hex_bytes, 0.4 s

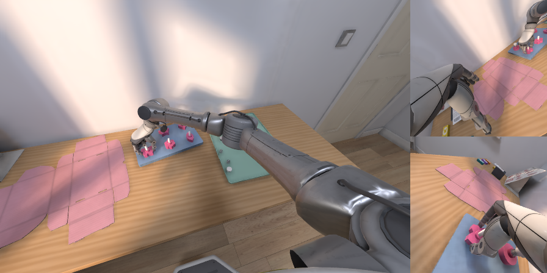R -277 561 467, 3 100 0, -92 3 -40, 25, tips 13 19 134, 16 72 136, 7 48 68, -11 46 60. L -564 272 106, 0 100 0, 26 0 -97, 104, tips 9 10 133, 25 -112 135, 7 -113 135, -11 -113 131. Base. Head -15 44. Camera 597, 0 70 71, 100 0 0

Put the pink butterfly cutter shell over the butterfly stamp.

800800800800800800BE782674981A7ED8AD826800800800800800800800800800800800800000800800800800800800800800800800800800800800800800800
